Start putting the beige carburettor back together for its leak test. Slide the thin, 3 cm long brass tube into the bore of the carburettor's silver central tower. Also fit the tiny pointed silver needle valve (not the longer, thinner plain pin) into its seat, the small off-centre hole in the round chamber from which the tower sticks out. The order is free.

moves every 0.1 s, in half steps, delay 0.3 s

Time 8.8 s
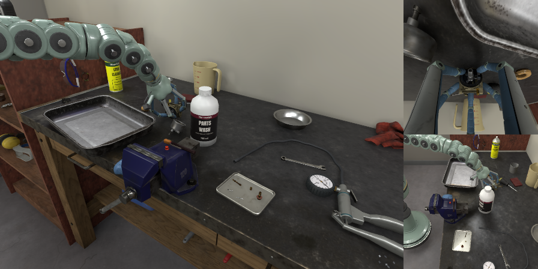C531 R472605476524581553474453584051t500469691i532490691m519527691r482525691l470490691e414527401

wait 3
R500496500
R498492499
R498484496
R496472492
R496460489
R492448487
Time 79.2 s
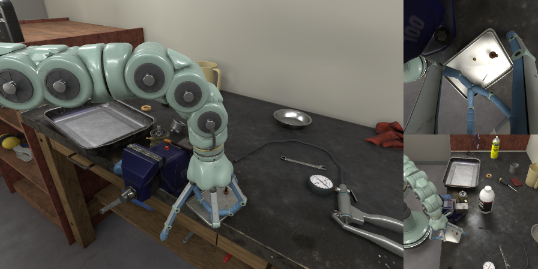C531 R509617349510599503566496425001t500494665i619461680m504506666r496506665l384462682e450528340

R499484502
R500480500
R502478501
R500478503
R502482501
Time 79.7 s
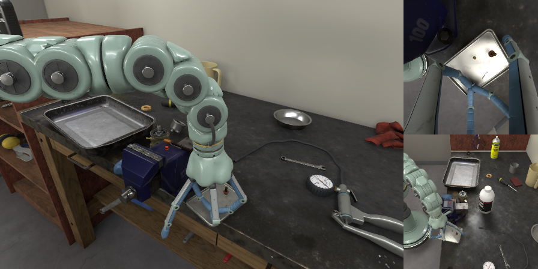C531 R508614348510600502566495425001t500494665i613463685m504506666r496506665l387463684e450526341

R500488500
hold
hold
hold
R500500500
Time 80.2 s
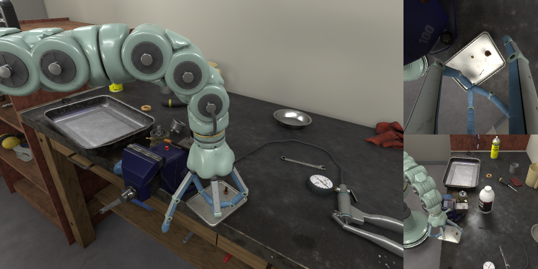C531 R509609349510599502566495425001t500494665i613463685m504506666r496506665l387463684e450523341

R500498500
R499488502
R499472502
R498448503
R495430504500498500500
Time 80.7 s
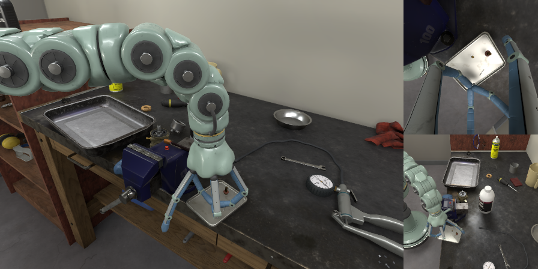C531 R509609349510599502566495425001t500494665i612463685m504506666r496506665l387463684e450522341

R488408509500492500500
R482390511499482502500
R469398511498468503500
R462412514498454503500
R449432517496438505500
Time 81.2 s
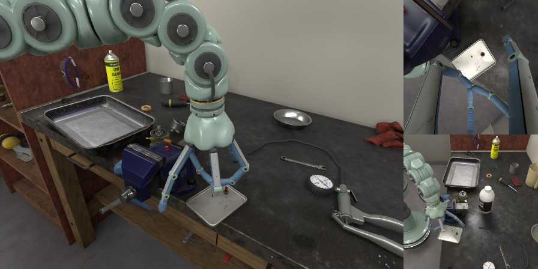C531 R506588350510599502570495429001t500494665i612463685m504506666r496506665l387463684e447505342

R444456518495428506500
R437480520494420508500
R436492522494416508500
R436498522495414506500
R435500523496414505500
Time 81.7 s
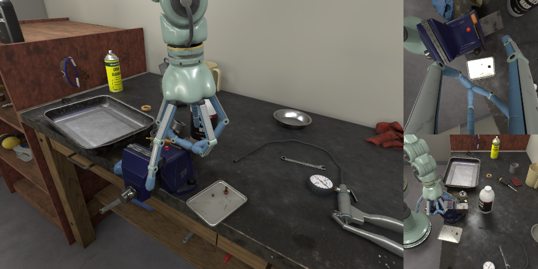C531 R494573354506600503596495471001t500494665i612463685m504506666r496506665l388463684e441486342

R430506522498414506500
R432512524500416507500
R432520524502424507500
R437522523504436505500
R447524520504456505500
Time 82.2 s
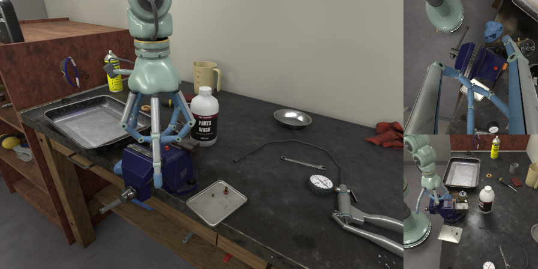C531 R476574360500600501588499547001t500494665i612463685m504506666r496506665l388463684e431475346

R461520518502474504500
R476514515502488501500
R486508509
hold
R499502502
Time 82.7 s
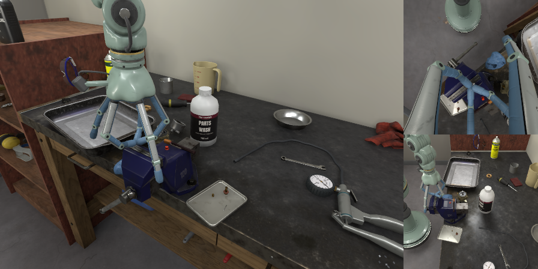C531 R462579366496600503560500580001t500494665i612463685m504506666r496506665l388463684e425472349

hold
hold
hold
R496502502
R493504502
R489504504
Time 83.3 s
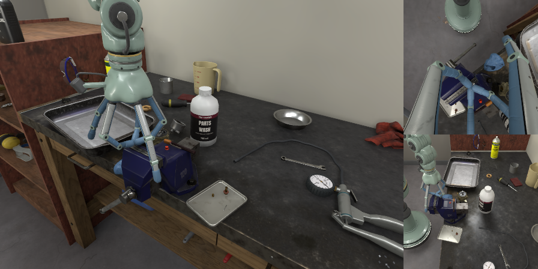C531 R461580366496600503560500580001t500494665i612463685m504506666r496506665l388463684e424472350

R490504507
R492504507
R494506505
hold
R500504500
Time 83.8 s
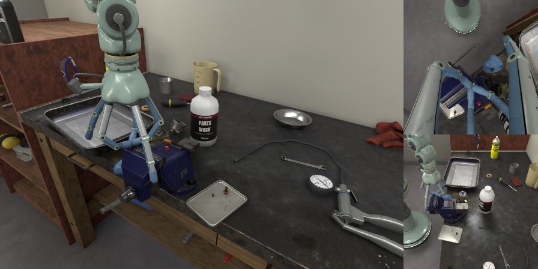C531 R459581367496600503560500580001t500494665i612463685m504506666r496506665l388463684e423472351

hold
hold
R500500500
hold
hold
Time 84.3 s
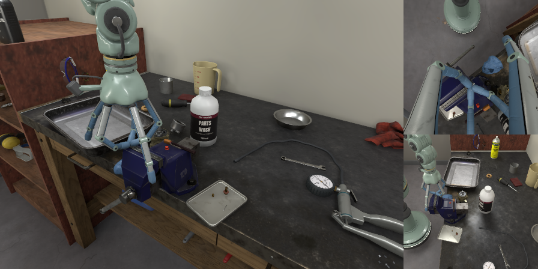C531 R458582368496600503560500580001t500494665i612463685m504506666r496506665l388463684e423472351

R499500502495500494500e483496519
R499498502491500486500e467490533
R499498502488502483500
R499498502489502482500
R500500503489500482500
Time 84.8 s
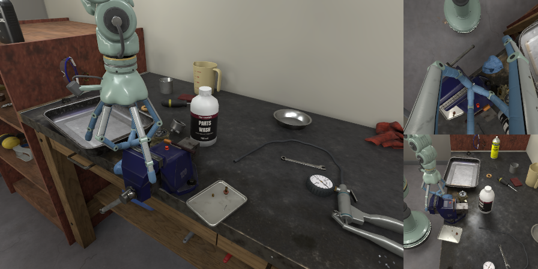C531 R459582368497600502560500580001t500494665i612463685m504506666r496506665l387463684e422472352

R499500502489500484500
R500502500492502491500
hold
R500500500500500500500
hold
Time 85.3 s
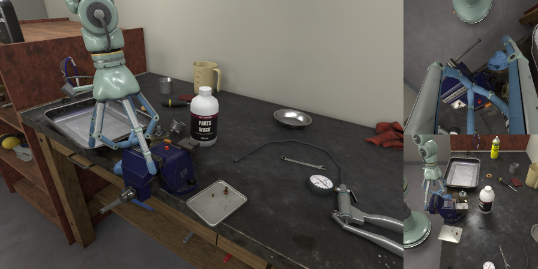C531 R459582368514599491560499580001t500494665i612463685m504506666r496506665l388463684e411470363

hold
hold
R500502500t500502499m498497498
Rt500501500m499499500r501499500
Rt500499500m500501500r500501500
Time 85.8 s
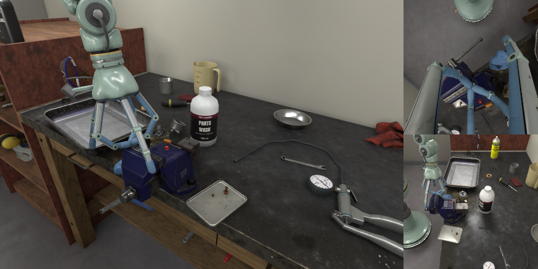C531 R460582368514598490561499580001t500494665i612463685m504506666r496506665l388463684e411470363

Rt500498500m501501500r499501500
Rt500498500m501502500r499502500
Rt500495500i508497495m503504500r497504500l492497495
Ri516495490l484495490
Rt500497500
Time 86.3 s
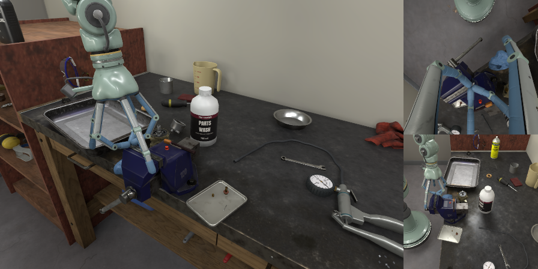C531 R459582368514599490561499580004t500492665i612463685m505507665r495507665l388463684e411470363

Rm502502501l493498495
Ri504499497
hold
Ri505498495m500499500l495498496
Rl494498495
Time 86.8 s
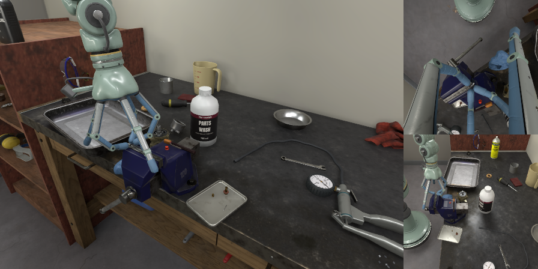C531 R459582368514599490561499580013t500488665i628458675m508511666r492510665l372458675e411470363

Ri503499497
R500498500i504499496l496499496
R500494500i504499496l496499497
R500486500i504499497l496499497
R497474500
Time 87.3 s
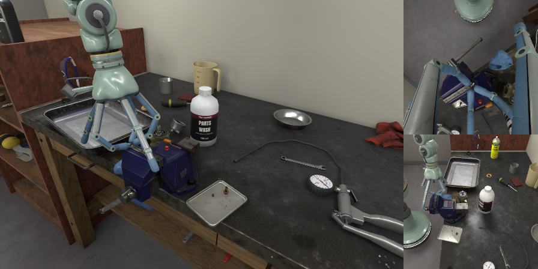C531 R460582368514599490561499580013t500488665i634456669m508510666r492510665l366456669e411470363

R495460504
R492448504
R492446507496492499500l499500499
R492452507488480499500i500500499
R492464507480464500500
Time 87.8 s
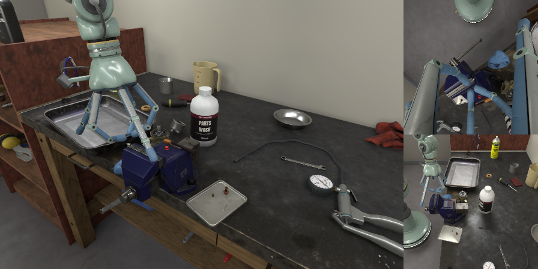C531 R459575368514599490561499580013t500488665i638455666m508510666r492510665l363455666e409467362

R495474506473452499500i502499498
R496482505466444499500l497499497
R496484505463440499500i505498495
R496484505463440502500
R496486505462442504500
